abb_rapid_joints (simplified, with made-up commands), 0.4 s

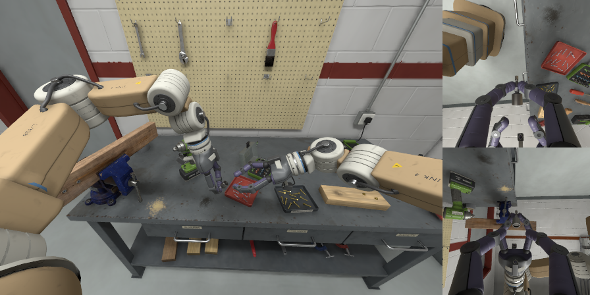R joints 102 -3 -127 60 18 49 13, 410 146 298, -31 83 -46, -94 -33 2, 33, tips 0 -25 146, 0 24 146. L joints 111 43 -94 112 -74 18 3, 390 198 260, 9 -31 -95, 94 33 -2, 1, tips 0 10 145, 0 -7 146. Torso joints 559. Camera 99 42 627, 74 38 -55, 45 -89 0
T_ROB_R: MoveAbsJ [101.7,-2.7,-127.1,60.0,17.9,49.4,13.0], v10, fine, tool0;
T_ROB_R: g_MoveTo 33.2;
T_ROB_R: Set_thumb [0.0,-25.5,146.1];
T_ROB_R: Set_index [0.0,24.3,146.3];
T_ROB_L: MoveAbsJ [110.5,43.0,-93.9,112.3,-74.2,17.8,3.3], v10, fine, tool0;
T_ROB_L: g_MoveTo 1.0;
T_ROB_L: Set_thumb [0.0,10.1,145.4];
T_ROB_L: Set_index [0.0,-7.5,146.0];
Set_torso [559.0];

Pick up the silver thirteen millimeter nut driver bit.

T_ROB_R: MoveAbsJ [100.7,-3.2,-126.9,59.7,18.3,48.7,12.4], v10, fine, tool0;
T_ROB_R: g_MoveTo 30.8;
T_ROB_R: Set_thumb [0.0,-22.0,145.1];
T_ROB_R: Set_index [0.0,21.0,145.3];
T_ROB_L: MoveAbsJ [110.5,43.0,-93.9,112.2,-74.3,17.8,3.3], v10, fine, tool0;
T_ROB_L: g_MoveTo 0.0;
T_ROB_L: Set_thumb [0.0,-0.1,141.0];
T_ROB_L: Set_index [0.0,7.6,138.9];
